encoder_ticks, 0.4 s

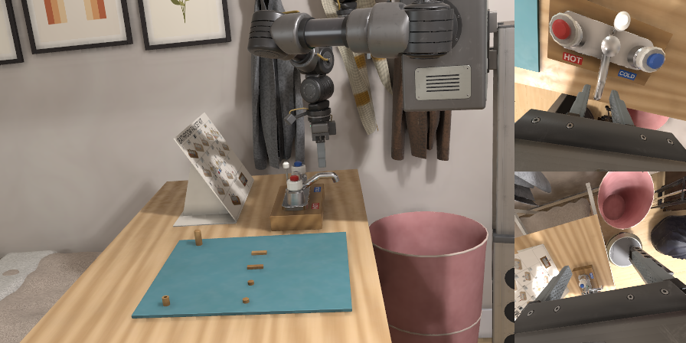R joints 150 57 -131 128 -82 31 -132, 380 -401 410, 0 0 -100, -97 -23 0, 110. L joints 94 -9 -111 101 -68 -1 37, 396 -42 153, 1 0 -100, 30 -96 0, 36. Torso joints 925. Base. Camera -57 1492 575, 38 -89 -26, -92 -37 -10
3760,2692,552,3506,1117,2401,551,110,3118,1945,786,3203,1273,2040,2468,36,925,0,0,2048

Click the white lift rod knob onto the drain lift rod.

3760,2692,552,3506,1117,2400,551,110,3109,1940,781,3199,1276,2034,2468,36,925,0,0,2048
